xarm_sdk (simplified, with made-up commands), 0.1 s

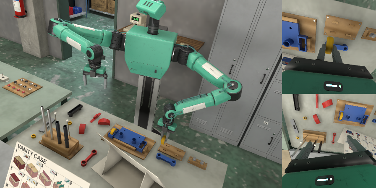R 485 -221 422, 0 0 -100, -10 99 0, 110. L 463 239 141, 0 1 -100, 21 98 1, 21. Base. Camera 1537 269 1141, -82 -16 -55, -26 96 10
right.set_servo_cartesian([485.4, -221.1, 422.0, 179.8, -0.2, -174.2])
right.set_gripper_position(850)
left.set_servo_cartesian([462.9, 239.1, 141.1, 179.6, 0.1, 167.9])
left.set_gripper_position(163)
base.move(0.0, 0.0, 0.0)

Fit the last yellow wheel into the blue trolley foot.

right.set_servo_cartesian([485.1, -221.4, 422.2, 179.8, -0.2, -174.2])
left.set_servo_cartesian([474.5, 186.5, 142.5, 179.8, 0.0, 167.8])
left.set_gripper_position(0)
